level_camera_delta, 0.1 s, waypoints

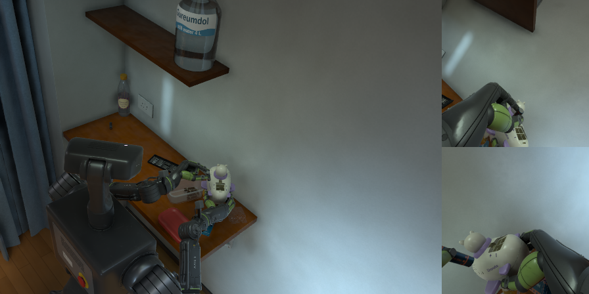R 146 1120 1096, -3 12 99, 100 3 3, 73, tips 15 3 125, 21 92 126, 4 90 125, -12 85 121, -28 104 102. L 85 1006 1086, 98 17 9, 4 24 -97, 2, tips 15 -35 125, 16 -59 126, 7 -44 67, -10 -41 60, -22 -40 54. Base. Camera 1271, 9 62 78, 99 -14 0

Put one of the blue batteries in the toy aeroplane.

R499500500501499500486t505554487i499463496m500480497r500500500l500501499 L517504501501500500498t501493498i501506498m500500500r500500500l500499499 B500500500
